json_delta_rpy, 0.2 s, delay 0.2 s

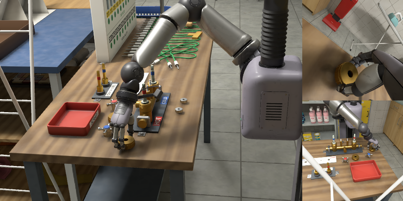R 461 73 818, 0 0 -100, 28 96 0, 47, tips 12 9 105, 20 69 105, 6 69 105, -8 36 47. Base. Camera 168 1147 1495, 17 -88 -44, -99 -16 -6

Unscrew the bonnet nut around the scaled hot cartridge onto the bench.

{"arm": {"position": {"x": -0.1, "y": 0.0, "z": -0.9}, "rotation": {"roll": 0.0, "pitch": 0.1, "yaw": 0.4}, "grip": 0.63, "thumb": {"thumb_x": -0.1, "thumb_y": -7.8, "thumb_z": 0.1}, "index": {"index_x": 0.2, "index_y": 5.9, "index_z": 0.0}, "middle": {"middle_x": 0.3, "middle_y": 4.1, "middle_z": 0.1}}}
